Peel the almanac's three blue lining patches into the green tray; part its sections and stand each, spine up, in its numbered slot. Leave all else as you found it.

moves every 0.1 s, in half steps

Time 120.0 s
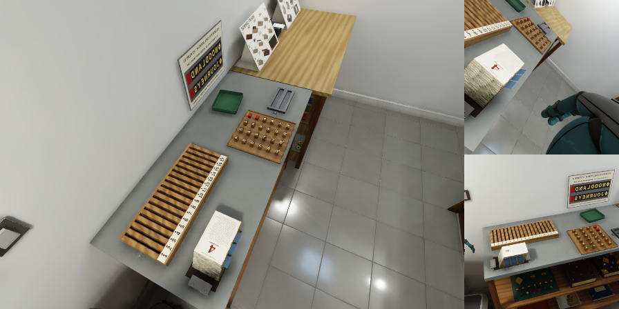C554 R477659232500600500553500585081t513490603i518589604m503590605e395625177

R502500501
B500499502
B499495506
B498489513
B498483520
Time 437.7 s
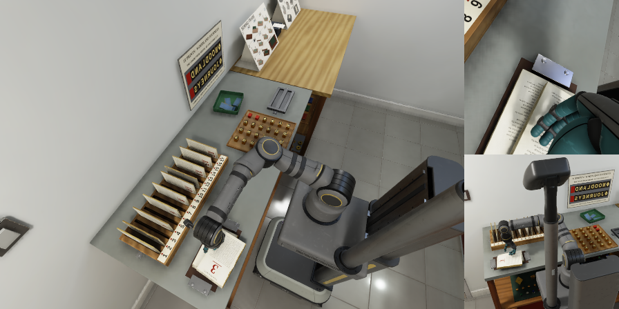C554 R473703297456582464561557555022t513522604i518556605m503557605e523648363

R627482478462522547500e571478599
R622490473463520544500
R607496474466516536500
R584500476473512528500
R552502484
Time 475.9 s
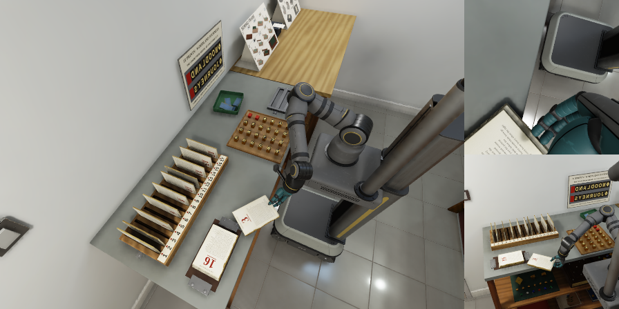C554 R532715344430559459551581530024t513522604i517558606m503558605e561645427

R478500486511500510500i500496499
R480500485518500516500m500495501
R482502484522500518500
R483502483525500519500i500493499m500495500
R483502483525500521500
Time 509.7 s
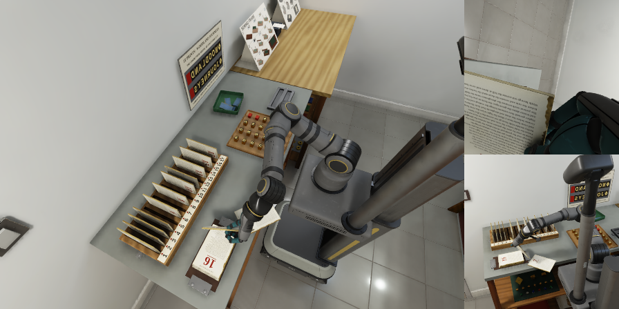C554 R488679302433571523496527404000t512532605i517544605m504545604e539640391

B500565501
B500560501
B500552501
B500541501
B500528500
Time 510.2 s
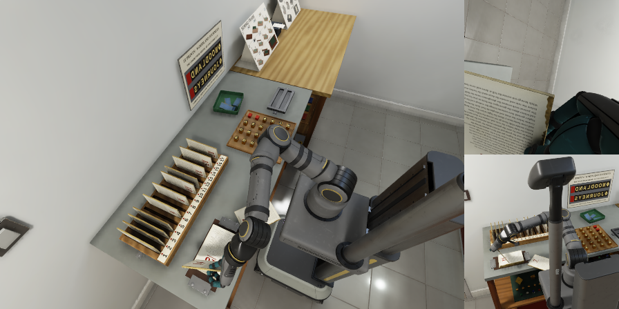C554 R476680275433571523496527404000t512532605i517544605m504545604e527640365

B500514500
hold
hold
Rt502515495
hold
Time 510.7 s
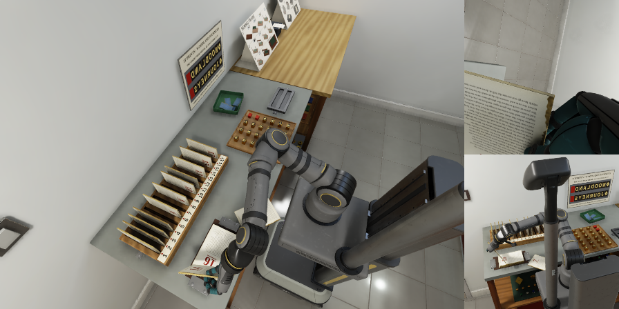C554 R475679272433571523496527404000t512532605i517544605m504545604e526640362

hold
hold
R501498526496504500500
R500498553491508500500
R503498591485512500500
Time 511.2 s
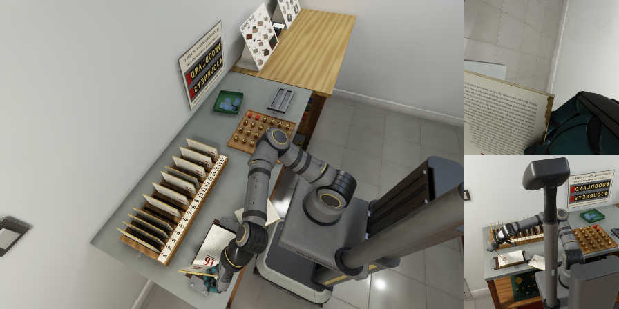C554 R475680275434571523494526404000t512532605i517544605m504545604e527641364

R507498620482516499500
R515498638479518498500e584540620
R523498646479520498500e599550619
R532498646479518498500e616558614
R538496645482516499500e627562598
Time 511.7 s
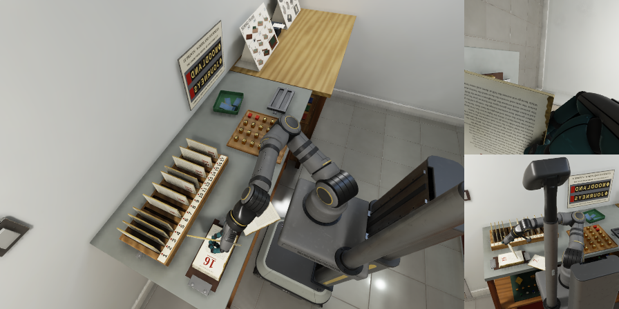C554 R478680300436574520483512402000t512532605i517544605m504545604e543648387

R545496645485514500500e638570584
R548496643487514500500t502515494m500498500e643574566
R550496642488512499500e646580549
R551494639488510499500e644582530
R551494639490510498500e638582513
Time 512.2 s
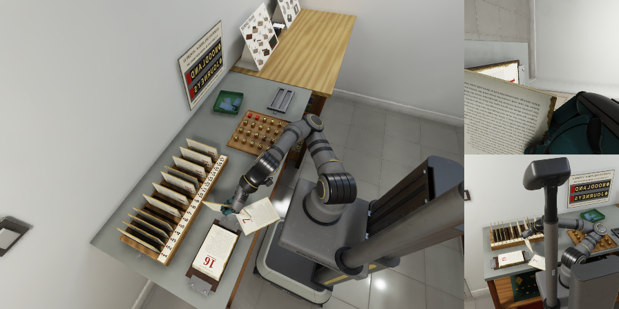C554 R487679328438576518474503403001t512532605i517544605m503546605e572664401

R548492641490510498500e627582499
R539492643493508499500e611572488
R527492644493506499500e598542483
R497492640493506499500e559516488
R462492632e508498498
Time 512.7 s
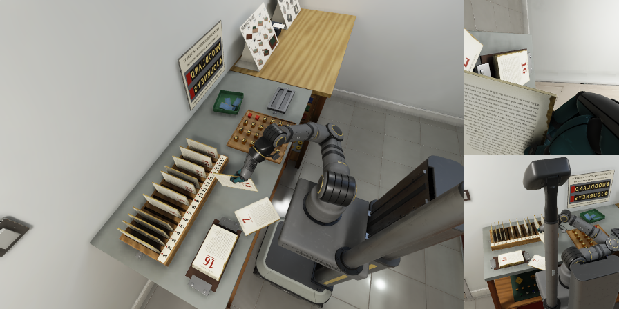C554 R495677356439577517469497405001t512532605i517544605m503546605e594676399

R422496613e460492510
R394500595499502498500e423486514
R377504577
R368506568500502500500
R364510563m500496498
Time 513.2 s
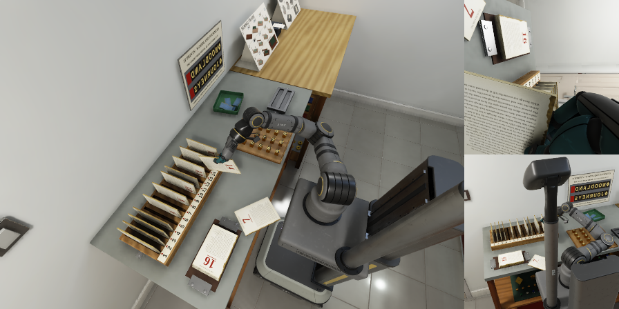C554 R476677376440579516468495405001t512532605i517544605m503546605e580673401

R367510559
R379510554
R398508543e405488480
R424504531
R446502521
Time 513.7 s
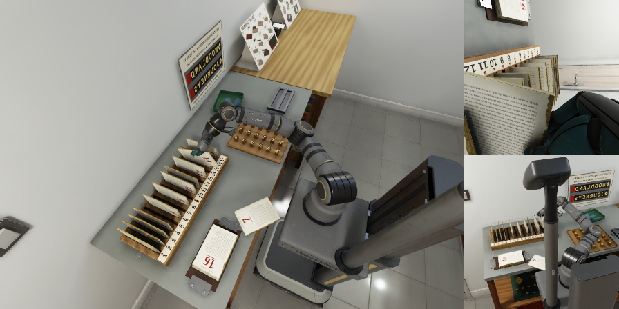C554 R453680386440579516468495405000t512532605i517544605m503546605e560669398

R468500512
hold
hold
hold
hold
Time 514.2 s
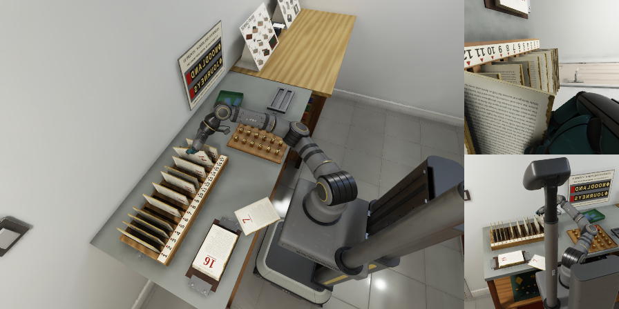C554 R449680388440578517467495406000t512532605i517544605m503546605e556669397

hold
hold
R499500498
hold
hold
R500502500497504508500
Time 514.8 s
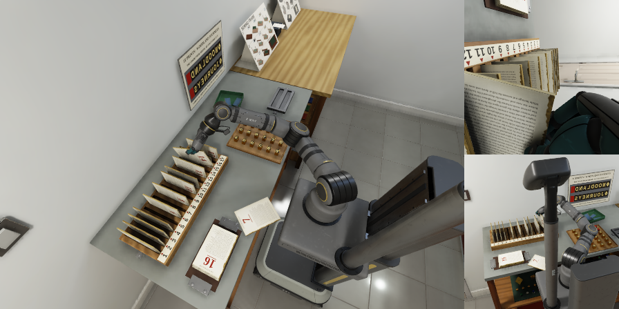C554 R449680388440578517467495406000t512532605i517544605m503546605e556669397

R500504500496508515500
R501506502493512523500
R501508502494514525500
R498510501
R496514502
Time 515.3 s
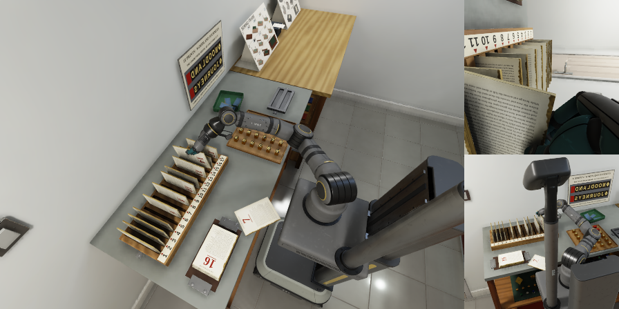C554 R449681388432571519462488408000t512532605i517544605m503546605e562675398

R493522503
R489532505499500503500
R489532505503500505500
R491530504504500509500
R500528500506500513500
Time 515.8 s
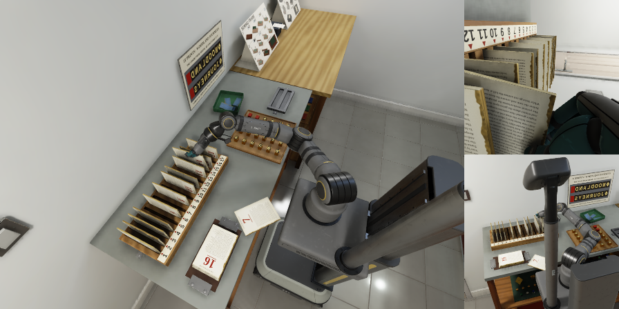C554 R447686389430568520462487409000t512532605i517544605m503546605e562678398

R510534498507500515500e533518505
R516540492508500516500e545516506
R521544493508500516500e552512507
R516534492506500513500e539512504
R511520495
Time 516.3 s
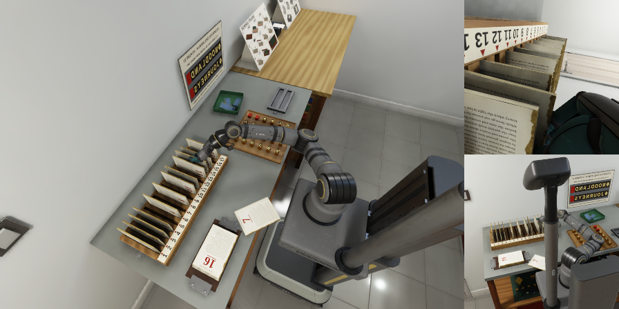C554 R449694388423559523463487408000t512532605i517544605m503546605e570682399

hold
hold
hold
Rt502511497i500492497m500497499
R502498499t501504499i500497499m500499500e503488503
Rt500499500i500501500m500501500e506484504
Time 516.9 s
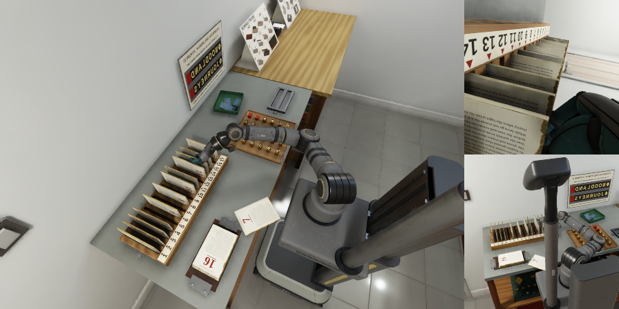C554 R450694387422558523463488408002t512531605i518544606m503546605e571682399

R504496498t500499500m500502500
R505486497t500499500i500502500m500502500e509480505
R511474495t500501500i500499500m500500499e511476506
R520466482505496497500t500498500i499503500m500503500
R529464462511492495500t500493499i500509499m500508500
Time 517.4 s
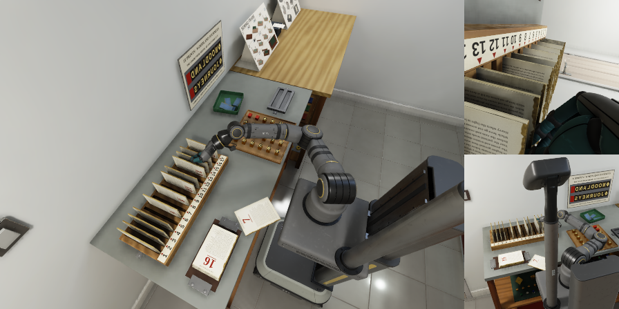C554 R452691386422558523464489407006t512529605i517547606m503549605e573678400

R539466431522486490500t500492499i500511499m500509500
R550470402531480486500
R556476382538476482500t501497500
R558482372541474483500
R556486368541474483500e487414491
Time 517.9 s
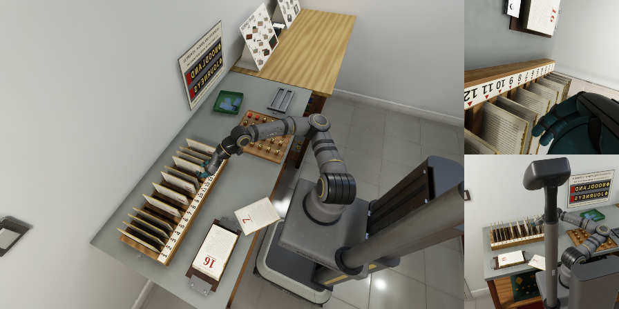C554 R462685366424560526477513404022t513522605i517557605m503556605e576663401

R555490367540474482500e475414485
R552492366540474482500e461416478
R552494366540474482500e448414469
R552494364540474482500e439416462
R552496364540474482500
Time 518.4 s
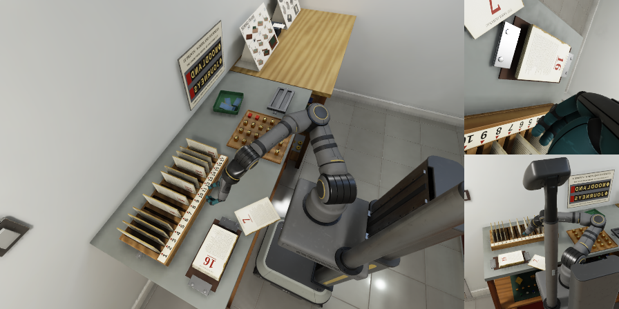C554 R472684339427561530497542409023t513522605i517557605m503556605e568645396

R552496364540474482500
R551498366541474483500
R551498366541474483500
R551498366539474484500
R550498365538474482500
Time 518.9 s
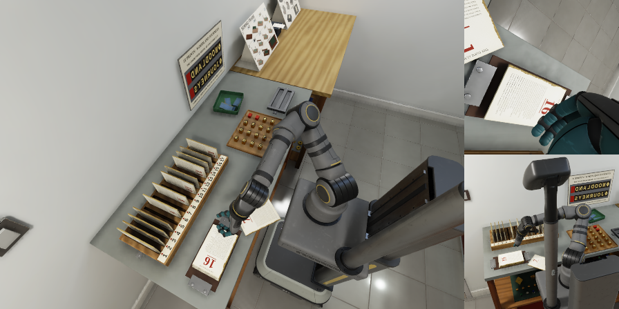C554 R483683312428561535519564426023t513522605i517557605m503556605e552629381

R550498365538474482500
R550498365538474482500e421462362
R552498364539474484500e428476353
R552498364539474484500e433490346
R551500366539474484500
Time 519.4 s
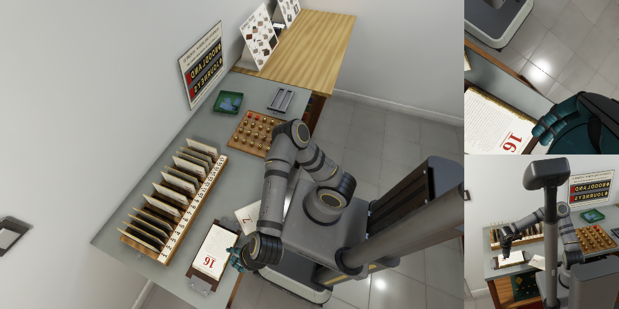C554 R492683285429559539538578450023t513522605i517557605m503556605e536622354

R546500380534478484500
R539500398529480487500
R529500425522486490500
R522500448515488493500
R513500472
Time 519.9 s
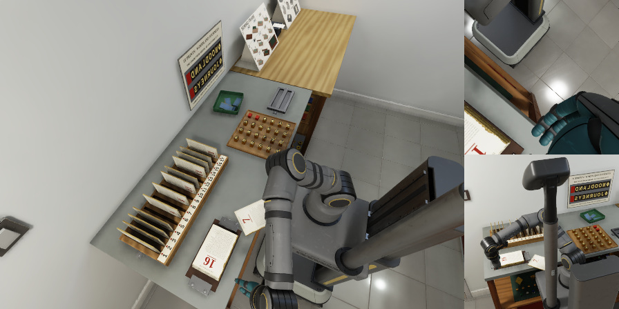C554 R499684267429558541549582470023t513522605i517557605m503556605e530625330

hold
hold
R501498502500500500500
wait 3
B500497500
B500488500
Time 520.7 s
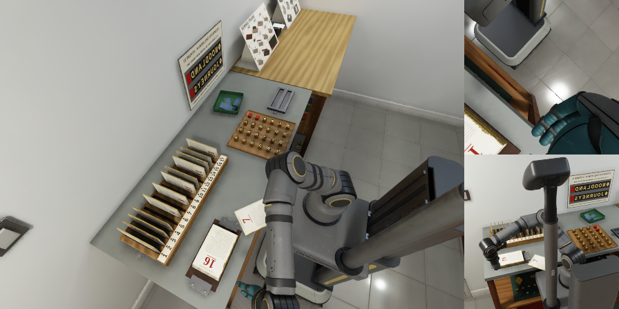C554 R499684266429557541550582471023t513522605i517557605m503556605e530625329

B500475500
B501461499
B501449499
B501441499
B501436500
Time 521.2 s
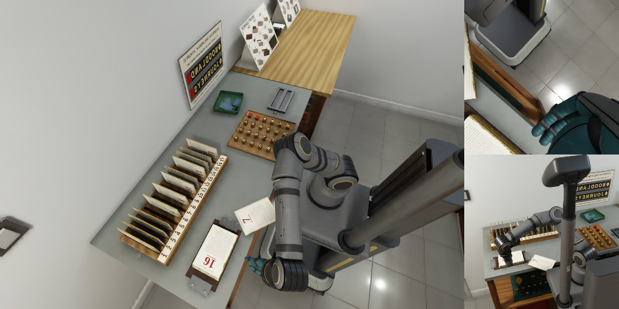C554 R508684285429557541550582471023t513522605i517557605m503556605e538625348

R500500500 B501433500
B501433499
B500437499
B501444499
B501454500
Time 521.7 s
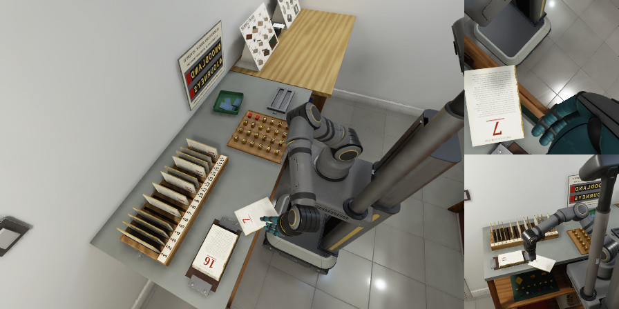C554 R521684315429557542549582471023t513522605i517557605m503556605e551625377

B501466500
B500479500
hold
hold
hold
